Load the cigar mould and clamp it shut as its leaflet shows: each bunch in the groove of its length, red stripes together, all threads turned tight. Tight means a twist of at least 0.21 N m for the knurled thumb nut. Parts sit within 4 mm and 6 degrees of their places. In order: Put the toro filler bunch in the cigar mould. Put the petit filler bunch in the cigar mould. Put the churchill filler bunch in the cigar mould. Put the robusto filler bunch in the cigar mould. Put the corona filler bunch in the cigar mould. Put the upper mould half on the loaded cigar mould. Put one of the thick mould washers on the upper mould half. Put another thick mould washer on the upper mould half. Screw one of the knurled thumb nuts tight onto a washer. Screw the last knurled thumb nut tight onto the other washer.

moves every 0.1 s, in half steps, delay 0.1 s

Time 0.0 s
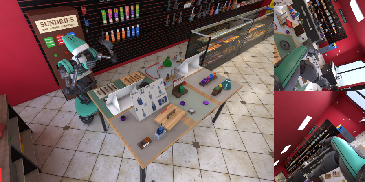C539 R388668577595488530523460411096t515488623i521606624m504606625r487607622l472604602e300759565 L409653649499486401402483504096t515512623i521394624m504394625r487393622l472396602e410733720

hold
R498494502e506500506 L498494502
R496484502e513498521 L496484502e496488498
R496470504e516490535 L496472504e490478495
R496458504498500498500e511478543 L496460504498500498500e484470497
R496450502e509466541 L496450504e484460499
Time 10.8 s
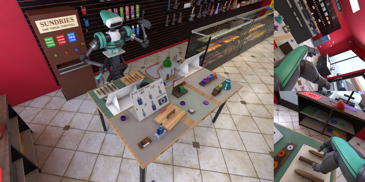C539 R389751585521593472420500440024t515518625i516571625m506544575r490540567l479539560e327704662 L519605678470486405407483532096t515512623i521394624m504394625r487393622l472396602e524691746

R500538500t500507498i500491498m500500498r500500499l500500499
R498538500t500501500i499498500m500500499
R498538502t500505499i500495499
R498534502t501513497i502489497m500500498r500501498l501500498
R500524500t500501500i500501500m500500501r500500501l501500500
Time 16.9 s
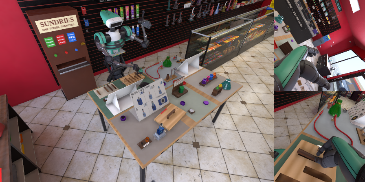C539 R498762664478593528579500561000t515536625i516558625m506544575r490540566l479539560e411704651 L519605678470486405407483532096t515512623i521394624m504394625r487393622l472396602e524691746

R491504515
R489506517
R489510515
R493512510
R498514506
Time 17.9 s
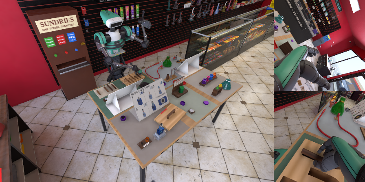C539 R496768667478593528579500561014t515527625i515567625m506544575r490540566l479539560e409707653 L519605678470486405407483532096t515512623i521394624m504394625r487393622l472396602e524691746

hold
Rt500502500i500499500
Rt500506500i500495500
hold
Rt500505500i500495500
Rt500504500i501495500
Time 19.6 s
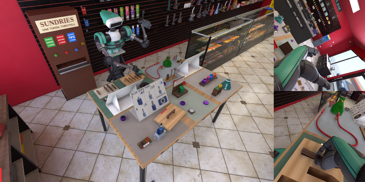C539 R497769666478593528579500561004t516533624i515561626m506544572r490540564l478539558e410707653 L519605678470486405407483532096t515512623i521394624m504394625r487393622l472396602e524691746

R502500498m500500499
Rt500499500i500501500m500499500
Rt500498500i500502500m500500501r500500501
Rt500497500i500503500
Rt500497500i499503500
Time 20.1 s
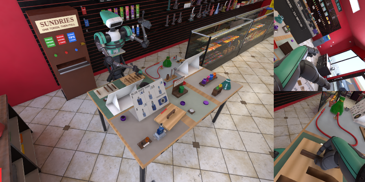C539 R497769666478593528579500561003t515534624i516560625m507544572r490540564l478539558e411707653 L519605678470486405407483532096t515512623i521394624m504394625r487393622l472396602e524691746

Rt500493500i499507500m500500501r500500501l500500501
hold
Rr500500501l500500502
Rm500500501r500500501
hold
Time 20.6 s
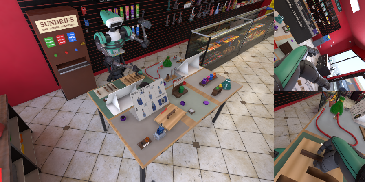C539 R497769666478593528579500561013t515527624i515565625m507544574r490540565l478539559e411707653 L518605678470486405407483532096t515512623i521394624m504394625r487393622l472396602e524691746

Ri500503501
hold
Ri500504501
hold
R500490500
R500478500i499503500
R494462496498500500500
R483450487496500498500i500499500
R458454469494500496500
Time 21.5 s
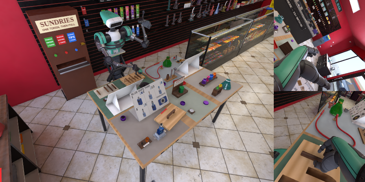C539 R496763665479594527579500561015t515526624i515569626m507544574r490540566l478539560e409706652 L519605678470486405407483532096t515512623i521394624m504394625r487393622l472396602e524691746

R433468451492500493500i500498500
R412486436491500491500e401500455
R403494429489500491500
R399498427487500491500
R399500427487498489500
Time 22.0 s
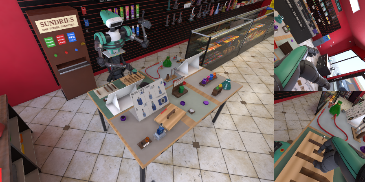C539 R480758653485597520580500560014t515526624i515568626m507544574r490540566l478539560e388706642 L519605678470486406407483532096t515512623i521394624m504394625r487393622l472396602e524691746

R399500427487498489500
R399500425487500491500
R397500424487500491500
R399500425487500491500
R399500427487500489500
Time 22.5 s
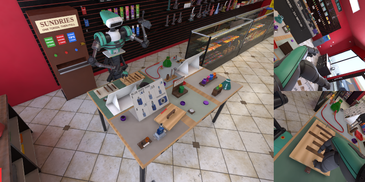C539 R451758632496600506579500561014t515526624i515567626m507544574r490540566l478539560e360702639 L519605678470486406407483532096t515512623i521394624m504394625r487393622l472396602e524691746

R399500427487500489500e416456504
R399500427487500491500
R399500425487498491500
R399500427487498489500
R399500427485500489500
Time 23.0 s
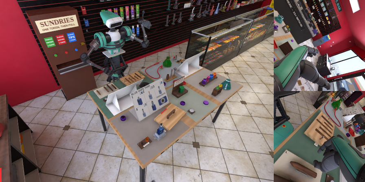C539 R426758612505600494579500561014t515526624i515567626m507544574r490540566l478539560e339692641 L518605678470486405407483532096t515512623i521394624m504394625r487393622l472396602e524691746

R399500425485500489500
R399500425487500491500
R399502427487500491500
R399502427487500489500
R399502427485500489500
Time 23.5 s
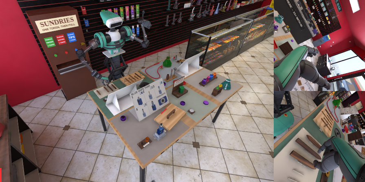C539 R400758593515597481579500561014t515526624i515567626m507544574r490540566l478539560e328681645 L519605678470486405407483532096t515512623i521394624m504394625r487393622l472396602e524691746

R403504429485500491500e494488502
R418514438488500493500e506506496
R437526453490500493500e512524497
R462536473
R483532489
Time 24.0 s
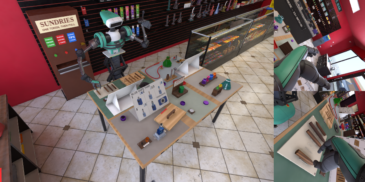C539 R379761578523593471579499561014t515526624i515567626m507544574r490540566l478539560e327681645 L518605678470486405407483532096t515512623i521394624m504394625r487393622l472396602e524691746

R498520498
hold
R500500500
hold
R500500500
R502506500
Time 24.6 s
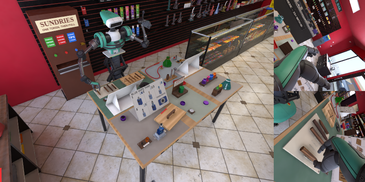C539 R378765577522593471579500561014t515526624i515567626m507544574r490540566l478539560e329685645 L519605678470486405407483532096t515512623i521394624m504394625r487393622l472396602e524691746

R500512500
R500524502
R500534502
R500534502
R500524500i500497500
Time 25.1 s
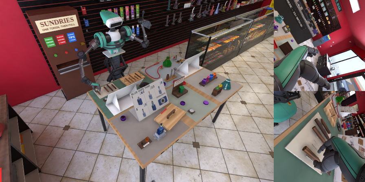C539 R378769577522593471579500561014t515526624i515567626m507544574r490540566l478539560e331688645 L519605678470486405407483532096t515512623i521394624m504394625r487393622l472396602e524691746

R500512500t500504501i501494500
R500504500i501494500
R500502500t500504500i501493499
Rt499506500i500494500
Rt500504500i500498500
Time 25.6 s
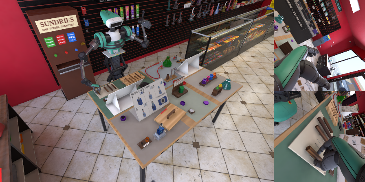C539 R378773577522593471579500561008t515529625i516561626m507544574r490540566l478539560e333690645 L518605678470486405407483532096t515512623i521394624m504394625r487393622l472396602e524691746

Rt500504499i500497499m500500499r500500499l501500499
Rm500500498r500500498l501500498
R500490502m500500497
R500476500r500500498l500501498
R502452500
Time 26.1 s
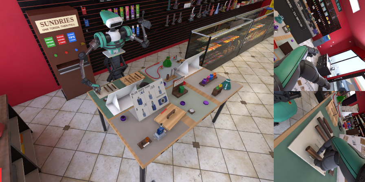C539 R378772577522593471579500561007t515530625i515561626m507544572r490540564l479539558e332690645 L519605678470486405407483532096t515512623i521394624m504394625r487393622l472396602e524691746

R504432502
R521430514
R544444529
R573468547
R592486563
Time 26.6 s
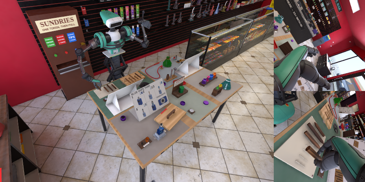C539 R384758581522593471579501561007t515530625i515561626m507544571r490540563l479540557e326679646 L518605678470486405407483532096t515512623i521394624m504394625r487393622l472396602e524691746

R605496572e498486498
R609498576
R609498574
R609500574
R609500574
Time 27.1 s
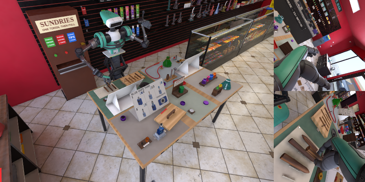C539 R411757599522593471579501561007t515530625i515561626m507544571r490540563l479540557e325677646 L519605678471486405407483532096t515512623i521394624m504394625r487393622l472396602e524691746

R609498574
R609498574
R607498574
R607498574
R607500574
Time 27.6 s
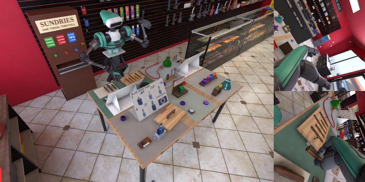C539 R439757617522593471579500561007t515530625i515561626m507544571r490540563l479540557e334690644 L518605678471486405407483532096t515512623i521394624m504394625r487393622l472396602e524691746

R609500574
R609498576
R609498574
R607500574
R607500574
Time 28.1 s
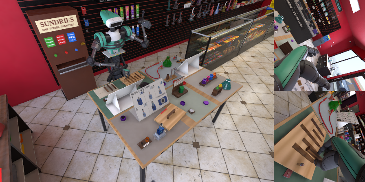C539 R468757636522593471579500561007t515530625i515561626m507544571r490540563l479540557e354705643 L519605678471486405407483532096t515512623i521394624m504394625r487393622l472396602e524691746

R607498574
R594508565
R574520553
R546528533
R523528516
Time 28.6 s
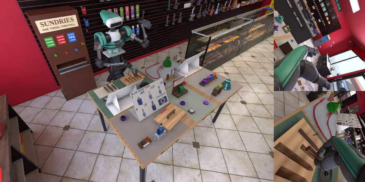C539 R491760652522593471579500561007t515530625i515561626m507544571r490540563l479540557e378714647 L519605678471486405407483532096t515512623i521394624m504394625r487393622l472396602e524691746

R504522504
hold
hold
R500500500
hold
R502508500496502496500
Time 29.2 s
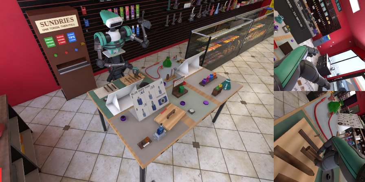C539 R493763653522593471579500561007t515530625i515561626m507544571r490540563l479540557e381715649 L519605678470486405407483532096t515512623i521394624m504394625r487393622l472396602e524691746

R502516500491502491500
R502522502487502491500
R500520502489502491500
R498518502492500493500
R498512502
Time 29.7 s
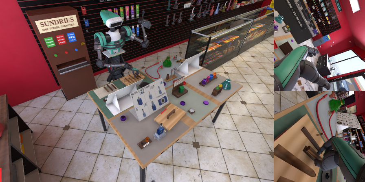C539 R494767653527589464580500560007t515530625i515561626m507544571r490540563l479540557e379718652 L519605678470486405407483532096t515512623i521394624m504394625r487393622l472396602e524691746

R498506502
R498502504t501503499m500500499r500501499
R498500504t500501500i500499500r500500499
R498500504t500499500i500501500m500500501r500499500
Rm500500501r500499501
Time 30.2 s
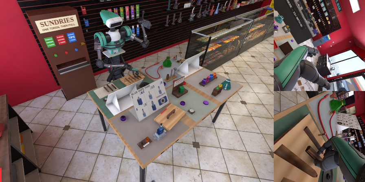C539 R493768653528588463580500560008t515530625i515561626m507544571r490541562l479540557e378718652 L519605678470486405407483532096t515512623i521394624m504394625r487393622l472396602e524691746

Rt500498500i500502500
Rt500498500i500503500
Rt500496500i499504500
Rt500498500i499505500m500500501r500500501l500500501
Rr500500502
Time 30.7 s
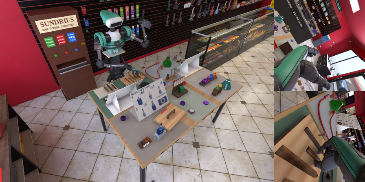C539 R493769654528588463580500560013t515526625i515564626m507544572r490540563l479540557e378718652 L519605678470486405407483532096t515512623i521394624m504394625r487393622l472396602e524691746

R500498500i500502500m499500502l500500502
R500488500
R498474500m500499501
R490458493r500500501l500499501
R477450484
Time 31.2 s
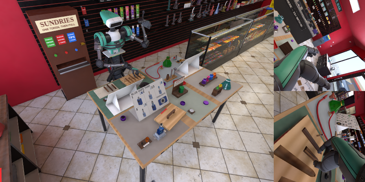C539 R493765654528588463580500560014t515526625i515567626m506544574r490540565l478540559e378718652 L519605678470486405407483532096t515512623i521394624m504394625r487393622l472396602e524691746

R450456468502500502500
R425472451504500502500
R406488437504500504500
R397496430504500504500
R393500430504498504500
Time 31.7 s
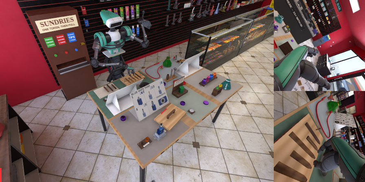C539 R476757643527589464580500560014t515526625i515567626m507543574r490540566l478539560e364711646 L519605678470486406407483532096t515512623i521394624m504394625r487393622l472396602e524691746

R393502430506498504500
R393502430506500504500
R391500428
R391500428504500504500
R393500428506500504500
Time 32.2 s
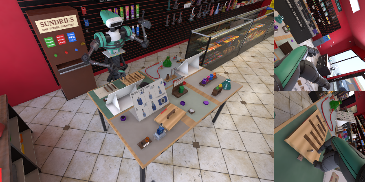C539 R448757626525591467580500560014t515526625i515567626m507543574r490540566l478539560e341696643 L519605678470486406407483532096t515512623i521394624m504394625r487393622l472396602e524691746

R395500428506500504500
R395500430504500504500
R395502430504500504500
R399504433504500504500
R414514444504498502500
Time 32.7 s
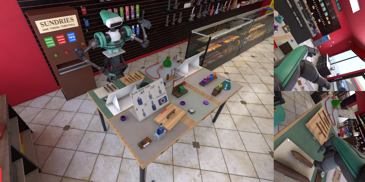C539 R421758608522593471580500561014t515526625i515567626m507543574r490540566l478539560e328681645 L519605678470486406407483532096t515512623i521394624m504394625r487393622l472396602e524691746

R437528459
R464534477502500502500
R485532491
hold
R500508502
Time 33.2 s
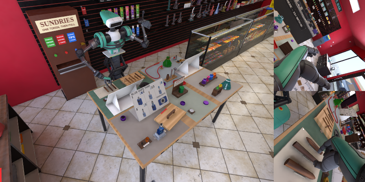C539 R409764601521594473579500561014t515526625i515567626m507543574r490540566l478539560e326681646 L518605678470486405407483532096t515512623i521394624m504394625r487393622l472396602e524691746

R500500500
hold
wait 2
R502506500
R502516500e506506496
R502528502
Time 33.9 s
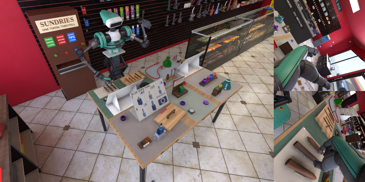C539 R409766601521594473579500561014t515526625i515567626m507543574r490540566l478539560e327681646 L519605678470486405407483532096t515512623i521394624m504394625r487393622l472396602e524691746

R500536500
R500532502
R500522500t500504500i500496500
R500510500t500506500i500494500
R500506500t500506500i500494500
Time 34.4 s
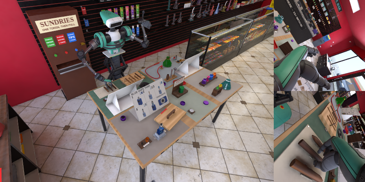C539 R409773601521594473579500561012t515528625i515565626m507543574r490540566l478539560e329686646 L518605678470486405407483532096t515512623i521394624m504394625r487393622l472396602e524691746

Rt500506500i501493500
Rt500501499i500497499
Rt501503499i501496499m500500499r500501499l501500499
Rm500500498r500501498l501500498
R500498500m500500497
R500488500r500500498l500501498
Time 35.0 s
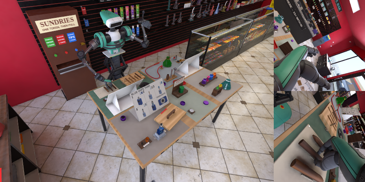C539 R409773601521594473579500561007t515531625i516561626m507543573r490540565l479539559e329686646 L519605678470486405407483532096t515512623i521394624m504394625r487393622l472396602e524691746

R500474500
R502450502
R504434504
R519434513
R538446527
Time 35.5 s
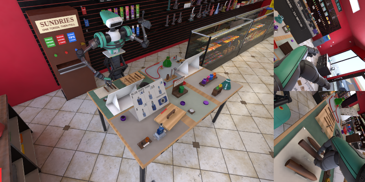C539 R410766601521594473579500561006t515531625i516561626m507543571r491540563l479540557e326680645 L518605678470486405407483532096t515512623i521394624m504394625r487393622l472396602e524691746

R563466547
R582484562
R595496571
R597498573
R597498575
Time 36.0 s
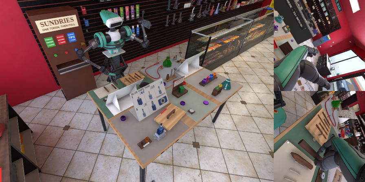C539 R426757613520594473579500561006t515531625i516561626m507543571r491540563l479540557e329682644 L518605678471486405407483532096t515512623i521394624m504394625r487393622l472396602e524691746

R597498575e553552488
R599500575e561554488
R599500573
R599498573
R597498573
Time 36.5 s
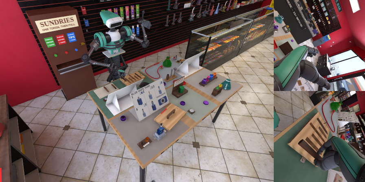C539 R452757632520594473579500561006t515531625i516561626m507543571r491540563l479540557e343697641 L518605678471486405407483532096t515512623i521394624m504394625r487393622l472396602e524691746

R595500573
R591502571
R576512558
R557524544
R532530524
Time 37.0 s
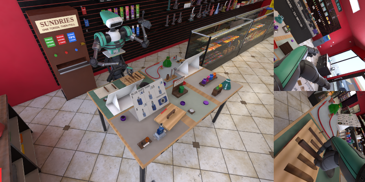C539 R475758649520594473579500561006t515531625i516561626m507543571r491540563l479540557e364709643 L519605678471486405407483532096t515512623i521394624m504394625r487393622l472396602e524691746

R513526511
hold
R498504502
hold
hold
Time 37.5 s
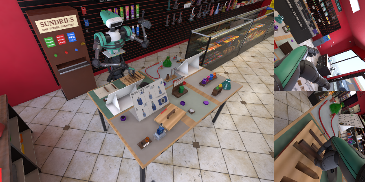C539 R480763652521594473579500561006t515531625i516561626m507543571r491540563l479540557e369712646 L518605678470486405407483532096t515512623i521394624m504394625r487393622l472396602e524691746

R502510498496500498500
R502520498494502496500
R500526500494502494500
R500522500494500496500
R500514500496500498500
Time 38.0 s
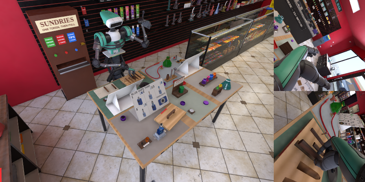C539 R480766652523593470580500560006t515531625i516561626m507543571r491540563l479540557e368714647 L519605678470486405407483532096t515512623i521394624m504394625r487393622l472396602e524691746

R500508502
R498504502
R496502504t500503499i500498499m500500499r500500499
Rt500501500i500499500
R498500502t500499500i500501500m500500501r500500501
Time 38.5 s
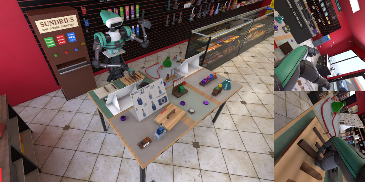C539 R480769652524592469580500560006t515531625i516561626m507543571r491540563l479540557e367714648 L519605678470486405407483532096t515512623i521394624m504394625r487393622l472396602e524691746

Rt500498500i500501500m500500501r500500501
Rt500498500i500502500
Rt500497500i500503500
Rt500496500i499506500l500500501
Rt500497500m500500502r500500501
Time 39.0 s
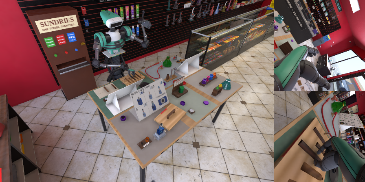C539 R480769653524592469580500560010t515528625i516563626m507544572r491540564l479540557e367714648 L519605678470486405407483532096t515512623i521394624m504394625r487393622l472396602e524691746

Rt500499500i499503500r500500502l500500502
R500496502
R500486502m499500501l500499501
R498472500500502500500
R494456494502508502500l500499501
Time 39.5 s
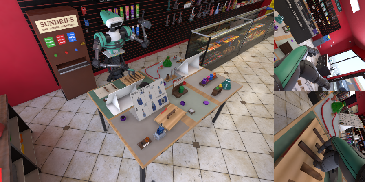C539 R480768653524592469580500560015t515526625i515568626m507543573r491540565l479540559e367714648 L519605678470486405407483532096t515512623i521394624m504394625r487393622l472396602e524691746

R489448489504520502500
R475458480508540505500
R464476471514560507500
R455490463516574507500
R451496458518582505500
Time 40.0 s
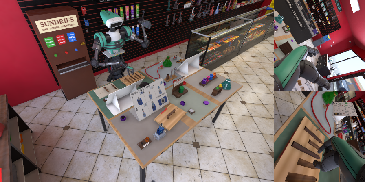C539 R474758649513594469593500537015t515526625i515568626m506543574r491540566l478539560e363714648 L519605678470486405407483532096t515512623i521394624m504394625r487393622l472396602e524691746

R449498456520584501500
R449500456520584499500
R447500456518584497500
R445500456516586495500
R445500456517586491500
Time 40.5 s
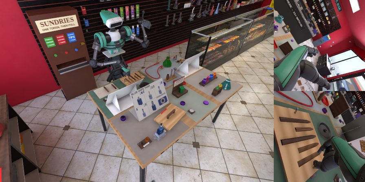C539 R461757639495599485594500466015t515526625i515568626m506543574r491540566l478539560e355719657 L519605678470486405407483532096t515512623i521394624m504394625r487393622l472396602e524691746

R443502456515584489500
R443500456513584487500
R443500458509584485500
R443502458507584484500
R441502460505584484500
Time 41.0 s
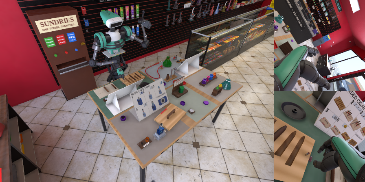C539 R447757628502600500546499411015t515526625i515568626m506543574r491540566l478539560e351724668 L518605678470486405407483532096t515512623i521394624m504394625r487393622l472396602e524691746

R441502460503584482500e507518545
R443502462499584482500e511518545
R443502462495584482500e521518544
R442502464493584481500e529520542
R444504464491584483500e535518537
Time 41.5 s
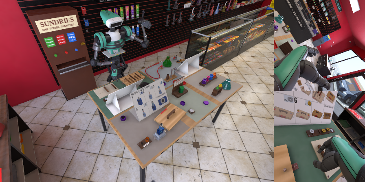C539 R432757617518598495474500403015t515526625i515568626m506543574r491540566l478539560e353728679 L518605678470486405407483532096t515512623i521394624m504394625r487393622l472396602e524691746

R450510468491578485500e540516529
R460522475491564489500e534512523
R471534482492546493500
R485534491496524498500
R494528496498510500500
